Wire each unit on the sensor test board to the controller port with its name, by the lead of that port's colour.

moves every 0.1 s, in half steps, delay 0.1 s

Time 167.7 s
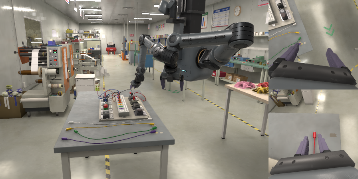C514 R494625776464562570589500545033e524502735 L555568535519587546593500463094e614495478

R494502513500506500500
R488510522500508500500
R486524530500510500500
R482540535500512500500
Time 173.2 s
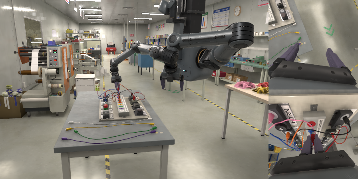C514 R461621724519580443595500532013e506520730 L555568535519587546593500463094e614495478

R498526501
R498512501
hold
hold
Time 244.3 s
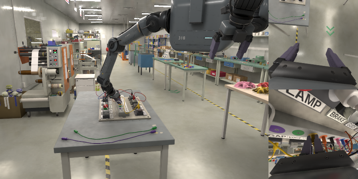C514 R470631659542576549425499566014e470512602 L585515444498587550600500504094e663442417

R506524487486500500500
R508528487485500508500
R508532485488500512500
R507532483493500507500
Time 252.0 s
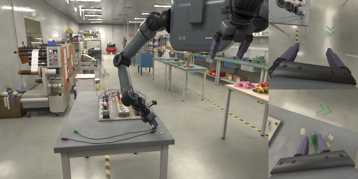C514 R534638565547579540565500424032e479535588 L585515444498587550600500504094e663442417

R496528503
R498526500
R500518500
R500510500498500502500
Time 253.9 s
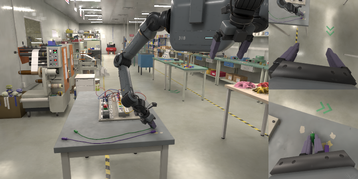C514 R532640566543582537563502422013e478531592 L586515444498587550600500504094e663442417

R454436527493514531500
R444428531491516532500
R435424538491514532500
R430424541491514532500
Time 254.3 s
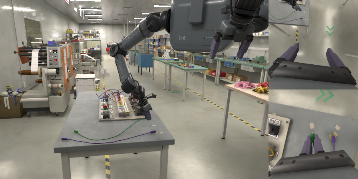C514 R521625573526592528552511416013e468509602 L586515444498587550600500504094e663442417

R432428541492514530500
R434436541492512528500
R435444540492512528500
R437456540492512528500
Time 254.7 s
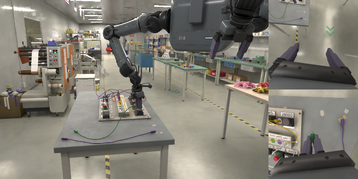C514 R505609582507598521541517410013e459481601 L585515444498587550600500504094e663442417

R439468536492512526500
R439478536492512526500
R437484538492512528500
R434490541490514530500
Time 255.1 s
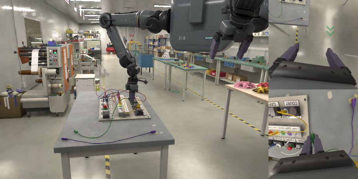C514 R492603591489598516528518406013e457468597 L585515444498587550600500504094e663442417

R428496542491514532500
R424498546491514534500
R423498549491516534500
R421498549491516536500
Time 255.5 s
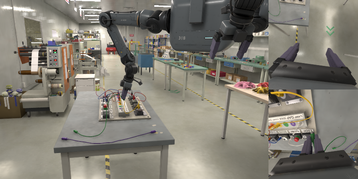C514 R476601601467594512514517402013e457469598 L585515444498587550600500504094e663442417

R421498549489514536500
R427496548489514534500
R428498546491516534500
R435506540491516536500
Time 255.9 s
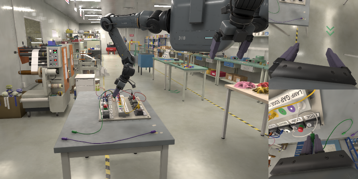C514 R459600612445583511498512401013e460476602 L586515444498587550600500504094e663442417

R444516533491516536500
R460534527491516534500
R468552517491514532500
R485570508493510521500
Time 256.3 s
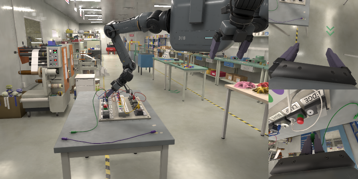C514 R447606619427567513485503401013e467492609 L585515444498587550600500504094e663442417

R494578503496506513500
R498574500
R502564498
R502544498
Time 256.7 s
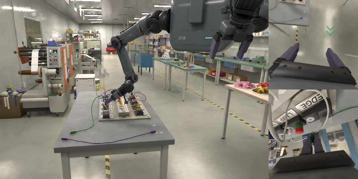C514 R446621620422561514481499402013e476508612 L586515444498587550600500504094e663442417

R502526498
R500512500
R500504500
hold
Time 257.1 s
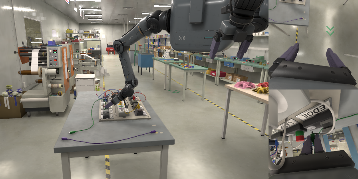C514 R446627620422561514481499402013e477510612 L585515444498587550600500504094e663442417

hold
R500506500500500502500
R500514500501500504500
R502516498
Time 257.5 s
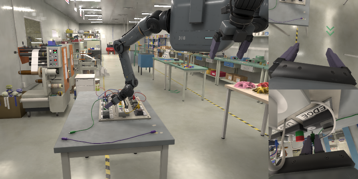C514 R446627620422560514481499402013e479512612 L585515444498587550600500504094e663442417

R502512500500502502500
R502512500
R504512499500500500500
R506512499500498498500
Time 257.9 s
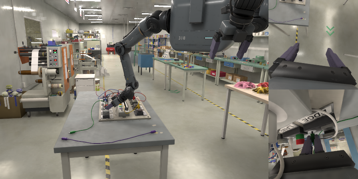C514 R446630620421559515481499402013e480515612 L585515444498587550600500504094e663442417

R506516499499500496500
R504514499
R504516497
R505518495500500500500
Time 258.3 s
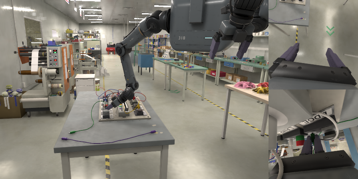C514 R446631620421560515481499402013e481516612 L585515444498587550600500504094e663442417

R507518495501498504500
R507518495504498497500
R507522495504500489500
R509526494498500486500
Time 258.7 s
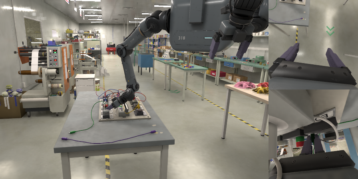C514 R446632620420558516481501402013e482517612 L585515445498587550600500504094e663442417

R511528494491500483500
R511528494494500489500
R511526494497500496500
R506512497500500498500
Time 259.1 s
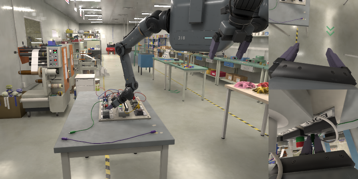C514 R446632620422560515481499402013e482516612 L585516445498587550600500504094e663442417

R500498498e485486496
R498494500e485486496
Re494492499
R500494500
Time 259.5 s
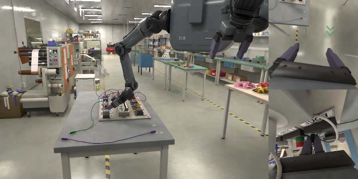C514 R446632620423562515481499402013e479514612 L586515444498587550600500504094e663442417

R500494500500500502500
R500494500500500502511
R500498500
R500500500
hold
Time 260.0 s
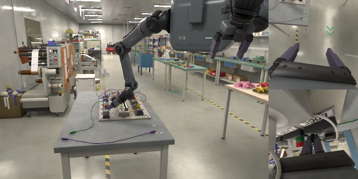C514 R446632620423562515481499402022e480514612 L586515444498587550600500504094e663442417

hold
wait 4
R500502498
hold
R502502498
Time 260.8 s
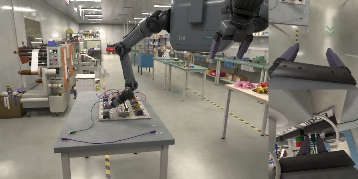C514 R446632620422561515481499402024e480515612 L585515444498587550600500504094e663442417

hold
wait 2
R504492497
R510480496
R516460498
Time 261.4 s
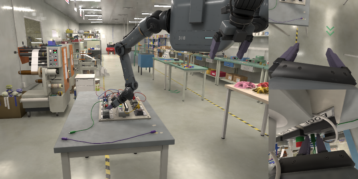C514 R446631619422561515481499402024e479513612 L585515444498587550600500504094e663442417

R520442499
R522424499
R524412500498500498500
R526410510496500490500
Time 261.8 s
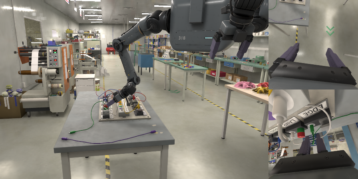C514 R451617619423562515481499402024e473502613 L586515444498587550600500504094e663442417

R526412522497500482500
R525424541496500474500
R527438556493500471500
R529458570493500469500
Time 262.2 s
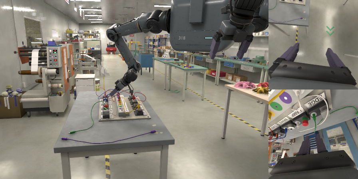C514 R457599625434574513480499402024e463482607 L585515444498587550600500504094e663442417

R530476574493500467500
R524492565493498469500
R521500553495500470500
R516502536496500476500
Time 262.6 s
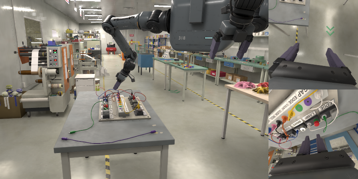C514 R463595640453588508481498402024e460475603 L585515444498587550600500504094e663442417

R509502521497500482500
R505502509
hold
hold
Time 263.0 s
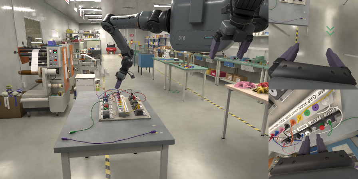C514 R465595644463592506480499402024e460474602 L585515444498587550600500504094e663442417

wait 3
R498500500
hold
hold
R500498500
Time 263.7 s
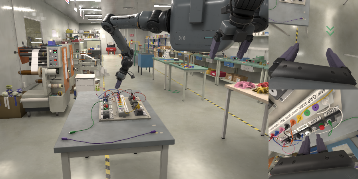C514 R465595644462592507480499402024e460474602 L585515444498587550600500504094e663442417

hold
hold
B499499503
B495498512
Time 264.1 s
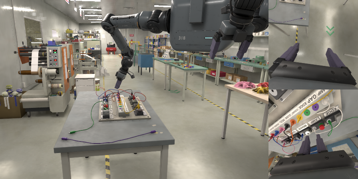C514 R464595644462592506481499402024e459474602 L586515444498587550600500504094e663442417

B491496525
B486493538
B483491549
B480489558
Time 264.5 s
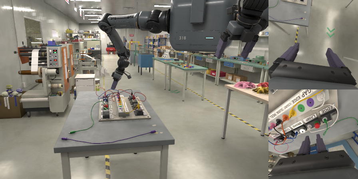C514 R454594636462592502492499400024e453474593 L596515451493587549599500515094e676442432

B477488565
B475487571
B474486573
B474486573
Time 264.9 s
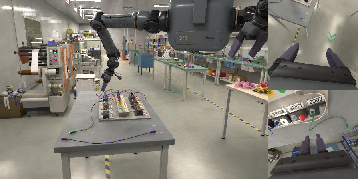C514 R435595617462592494513499401024e444474575 L614515466482587547593500536094e696442465

B475486571
B477487567
B480489560
B483491551
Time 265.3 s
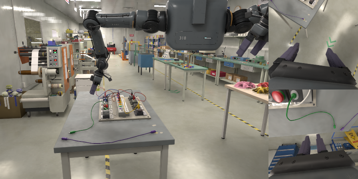C514 R421594595464592487533499406024e438474556 L627515485473587542584500554094e707442501

B486493541
B490495529
B494497515
hold
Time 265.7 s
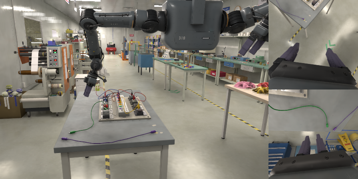C514 R416595584466592483542499409024e437474547 L632515494469587539578500562094e710442517

hold
hold
hold
hold
R500500500504494502509
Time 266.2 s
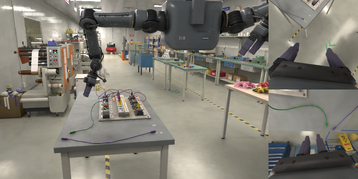C514 R417595584466592483542499409024e437474547 L632515494469587539579500562094e710442517

R498500499509488505500
R496500495516480508500
R496500494520474510500
R496500491520472513500
